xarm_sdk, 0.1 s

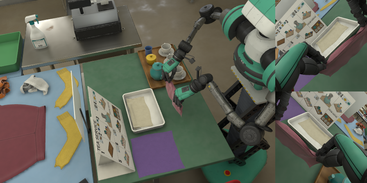R 405 -213 153, 3 5 -100, 97 22 4, 0, tips 14 39 125, 22 51 126, 4 54 126, -12 47 122, -28 49 109. L 401 -35 154, 5 -3 -100, -97 23 -6, 0, tips 16 -42 125, 24 -53 126, 4 -53 126, -12 -47 122, -27 -49 109. Base. Camera 759 861 1282, -10 -67 -73, -97 22 -7
right.set_servo_cartesian([405.0, -213.5, 153.1, 177.5, -2.4, 103.1])
right.set_gripper_position(0)
right.move_thumb(14.0, 39.5, 125.2)
right.move_index(22.3, 51.3, 126.0)
right.move_middle(4.0, 53.6, 125.6)
right.move_ring(-12.5, 47.1, 121.9)
right.move_little(-28.1, 48.8, 109.0)
left.set_servo_cartesian([400.8, -34.8, 153.7, -176.5, -1.2, -103.2])
left.set_gripper_position(0)
left.move_thumb(16.0, -41.6, 124.9)
left.move_index(24.0, -53.0, 126.4)
left.move_middle(4.0, -52.7, 125.6)
left.move_ring(-12.4, -47.1, 121.7)
left.move_little(-27.2, -48.9, 109.2)
base.move(0.0, 0.0, 0.0)

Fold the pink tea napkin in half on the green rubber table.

right.set_servo_cartesian([384.2, -210.9, 147.0, 182.0, -3.0, 102.4])
right.move_thumb(16.8, 61.3, 116.6)
right.move_index(19.5, 37.9, 120.3)
right.move_middle(4.2, 47.7, 122.9)
right.move_ring(-12.4, 47.6, 121.9)
right.move_little(-28.0, 48.8, 109.0)
left.set_servo_cartesian([380.0, -33.1, 146.7, -180.9, -1.1, -102.6])
left.move_thumb(16.7, -61.1, 116.9)
left.move_index(20.1, -38.4, 120.4)
left.move_middle(4.7, -45.9, 121.7)
left.move_ring(-12.4, -47.0, 121.7)
left.move_little(-27.1, -48.8, 109.2)
